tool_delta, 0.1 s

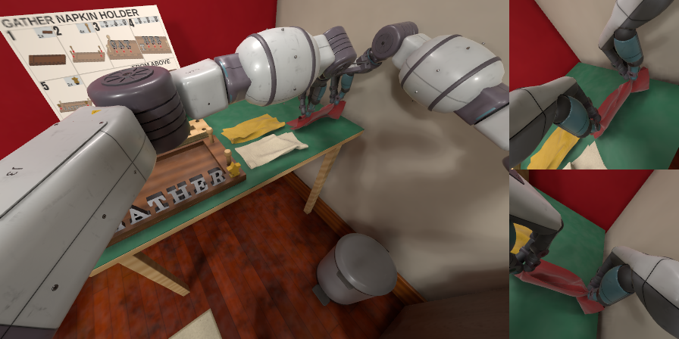R 330 366 715, 0 100 -1, -40 1 92, 0, tips 21 47 154, 30 62 155, 6 61 153. L 202 367 631, 1 100 0, 13 0 -99, 0, tips 20 -46 154, 30 -61 155, 6 -57 153. Base. Camera 458, 0 75 67, 100 0 0

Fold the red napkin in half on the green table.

R497484512500501500500t502516495i500491497m500498499 L507514512500500500500t502486496i499508497m500501500 B500500500
